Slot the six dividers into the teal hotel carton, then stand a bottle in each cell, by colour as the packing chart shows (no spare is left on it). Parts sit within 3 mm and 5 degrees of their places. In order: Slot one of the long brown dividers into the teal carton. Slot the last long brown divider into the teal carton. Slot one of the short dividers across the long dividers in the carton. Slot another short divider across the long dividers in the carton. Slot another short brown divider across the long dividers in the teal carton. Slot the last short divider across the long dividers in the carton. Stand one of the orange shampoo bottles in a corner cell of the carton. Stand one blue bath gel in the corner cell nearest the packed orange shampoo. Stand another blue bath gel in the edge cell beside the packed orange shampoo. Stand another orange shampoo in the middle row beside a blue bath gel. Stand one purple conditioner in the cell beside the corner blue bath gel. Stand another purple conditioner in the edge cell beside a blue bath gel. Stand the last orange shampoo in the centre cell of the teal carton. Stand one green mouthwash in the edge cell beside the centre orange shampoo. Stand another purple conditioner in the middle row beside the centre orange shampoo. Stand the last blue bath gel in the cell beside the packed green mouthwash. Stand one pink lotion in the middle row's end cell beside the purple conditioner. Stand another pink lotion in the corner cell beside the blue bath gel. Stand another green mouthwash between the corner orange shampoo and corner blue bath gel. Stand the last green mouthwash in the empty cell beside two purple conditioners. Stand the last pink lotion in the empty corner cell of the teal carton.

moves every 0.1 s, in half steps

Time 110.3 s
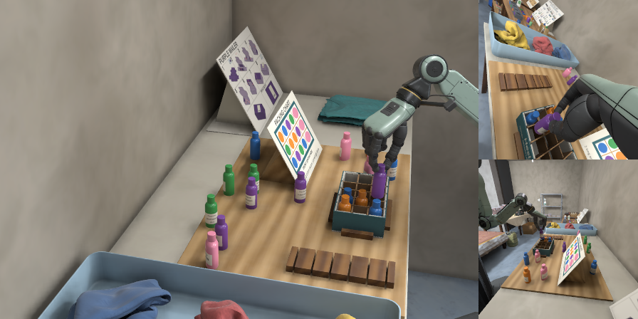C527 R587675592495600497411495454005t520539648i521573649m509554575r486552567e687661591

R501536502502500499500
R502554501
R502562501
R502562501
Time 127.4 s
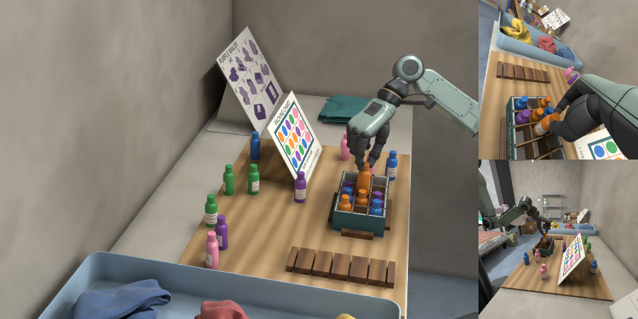C527 R580682604494600496418493443005t519539648i521572650m508554576r486551568e678660596

R500562500
R500554500
R502538501
R502524501t502509498i501491497
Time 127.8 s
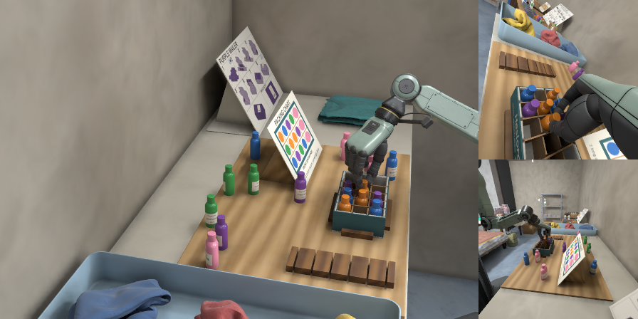C527 R580694604494600496418493443005t519539648i521572650m508554576r486551568e682660595

R500512500t500503499i500497499
R500506500t500499500i500501500
R500504500
Rt500499500i500501500
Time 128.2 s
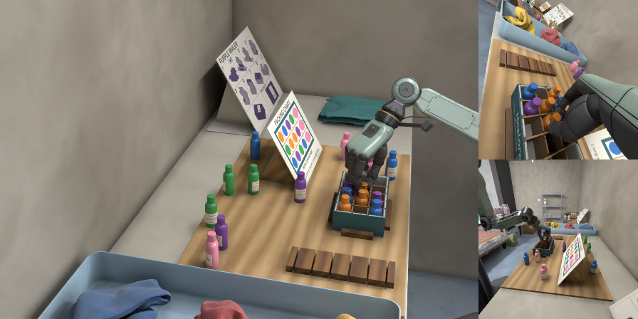C527 R580696604494600496418493443007t519537648i521574650m508554576r486551568e682660594

Rt500499500
Rt500497500i500503500
Rt500493500i499507500m500499503r500499503
Rt500495500i499506500m500498505r500497507
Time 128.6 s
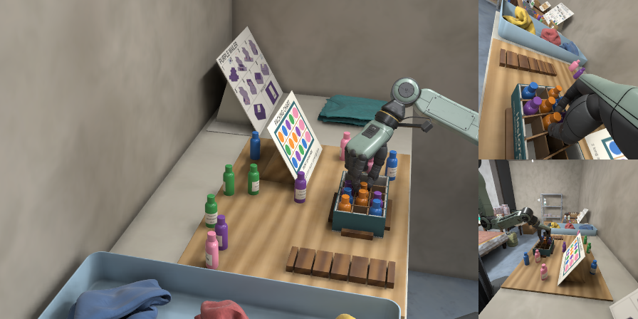C527 R580696604494600496418493443015t519532648i521579650m508553578r486551569e682660594

Rt500498500m500499509r500497508
R500498500r500499507
R500484500m499501505r500500505
R496468499
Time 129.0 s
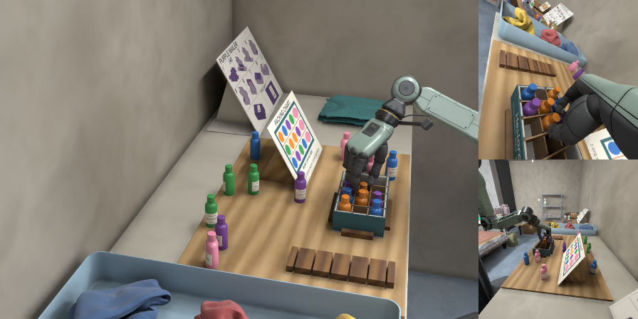C527 R580694604494600496418493443016t519532648i520581650m508553586r486548578e682660594

R481460493500502500500m500500503r500500502
R460462487502506501500
R432476476506512502500m500500502
R411490470510518503500
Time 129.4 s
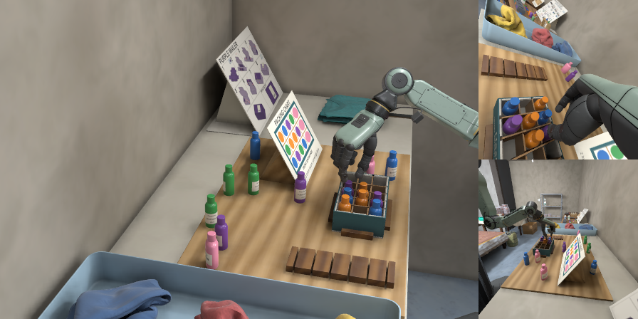C527 R569687601493600499415494448016t519532648i520581650m508552589r486548580e675659596

R402498472512524503500m500500501
R399498482511526505500
R396500491511526505500
R397500504513526506500
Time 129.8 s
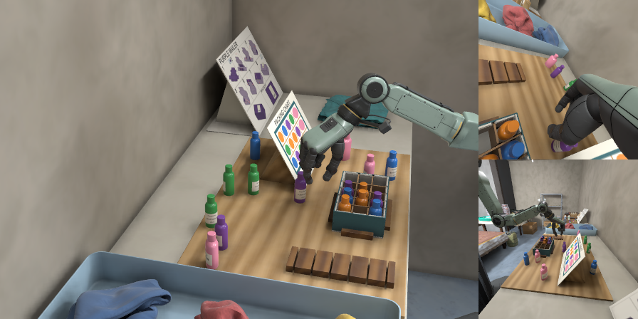C527 R547687598492599509406496465016t519532648i520581650m508552589r486548580e661656595

R399500519513526506500
R403500535513526506500
R409502549513526506500
R416502561512526508500
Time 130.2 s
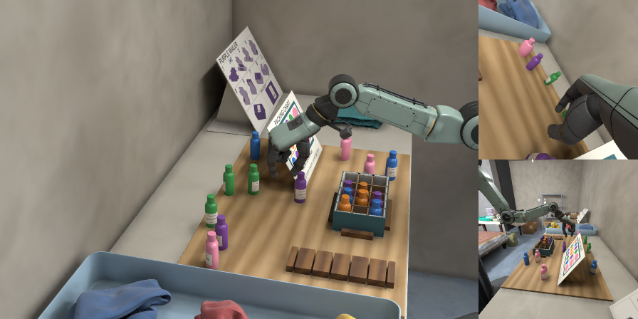C527 R526687607493598520401496484016t519532648i520581650m508552589r486548580e645649595

R425500572512526508500
R436500579513526506500
R444502580512520503500
R452506574510514503500
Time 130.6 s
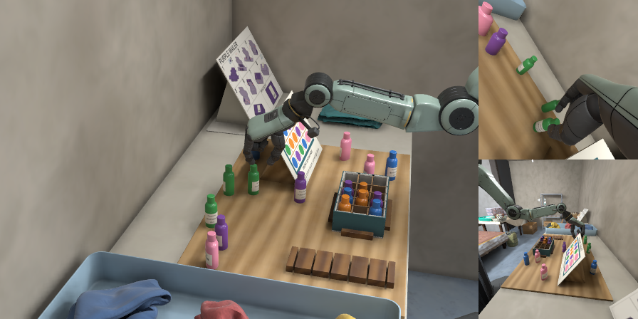C527 R512688624494596529400494500016t519532648i520581650m508552589r486548580e632641599

R467510557507510504500
R481512536
R493508517
hold
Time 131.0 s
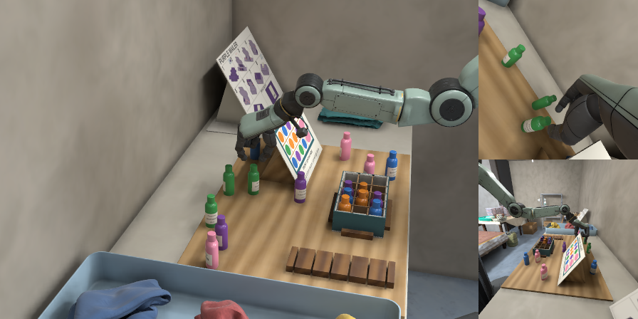C527 R508689630494595531400493503016t519532648i520581650m508552589r486548580e627637601

R501500502
hold
hold
hold
R500514500
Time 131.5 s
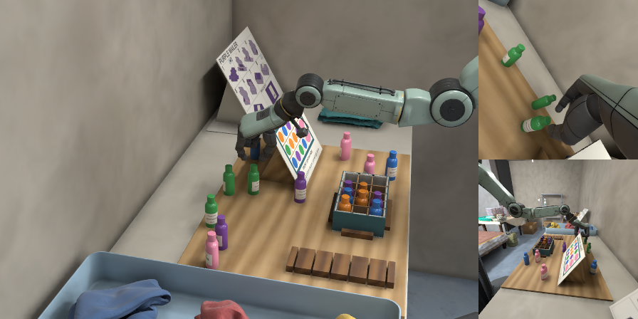C527 R508689631494595531400493503016t519532648i520581650m508552589r486548580e627637602

R501528498
R501534498
R500530500
R500518500
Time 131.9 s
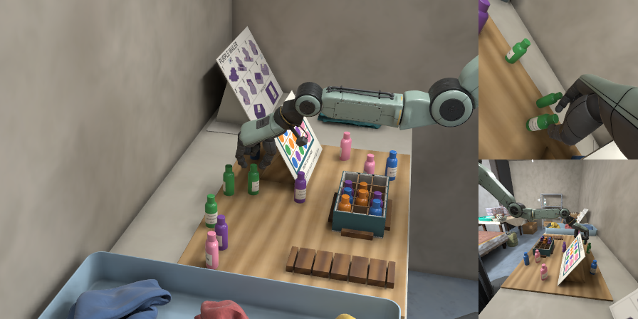C527 R508696630494595531400493503016t519532648i520581650m508552589r486548580e627637601

hold
hold
Rt500501500i500497500
Rt500504500i500494500
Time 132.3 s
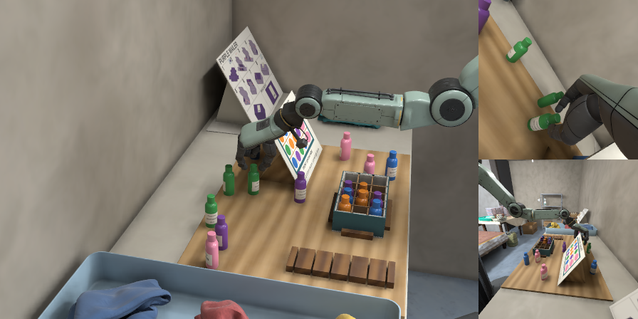C527 R508697630494595531400493503015t519532648i520580650m508552589r486548580e627637601

Rt500504500i500494500
Rt500504500i501493500
Rt500504500i501494500
Ri501494500
